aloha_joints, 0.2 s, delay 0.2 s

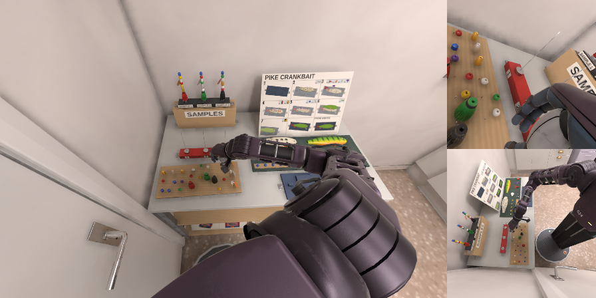R joints 9 58 -35 117 31 -53 34, 422 -228 80, 0 0 -100, 97 24 0, 19, tips 13 23 104, 20 55 105, 5 55 105, -8 34 56, -18 33 50. Torso joints 807. Base. Head -34 54. Camera 111 -45 669, 49 -33 -81, -56 -83 0
[0.153, 1.010, -0.606, 2.042, 0.541, -0.933, 0.599, 0.24, 0.013, 0.023, 0.104, 0.020, 0.055, 0.105, 0.005, 0.055, 0.105, -0.008, 0.034, 0.056, -0.018, 0.033, 0.050, 0.807, 0.000, 0.000, 0.000, -0.592, 0.942]

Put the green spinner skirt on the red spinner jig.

[0.191, 0.849, -0.662, 2.125, 0.363, -1.145, 0.726, 0.24, 0.012, 0.023, 0.104, 0.020, 0.055, 0.105, 0.005, 0.055, 0.105, -0.008, 0.034, 0.056, -0.018, 0.033, 0.050, 0.806, 0.000, 0.000, 0.000, -0.592, 0.942]
